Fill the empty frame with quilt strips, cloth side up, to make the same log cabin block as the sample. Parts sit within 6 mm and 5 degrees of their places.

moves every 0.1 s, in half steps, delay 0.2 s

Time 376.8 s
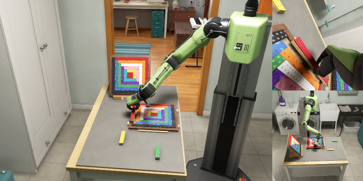C528 R497719605509586549401506508007t516531624i516562625m507545563r490543556e560651636

R508500483
R511498495
R512498499
R512500499
hold
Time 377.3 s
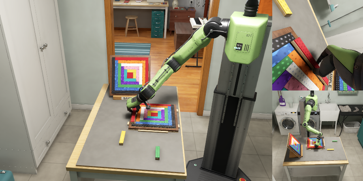C528 R499720602512587549401509508007t516531624i516562625m507545563r490543556e561653633

R502500499502500499500
hold
R500500500
R500500500
hold
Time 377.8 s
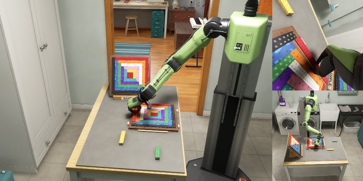C528 R500720602513586549401510508007t516532624i516563625m507545563r490543556e561653634

hold
hold
Rt501513496i501487496
Rt500504499i500496499
Rt500499500i500501500
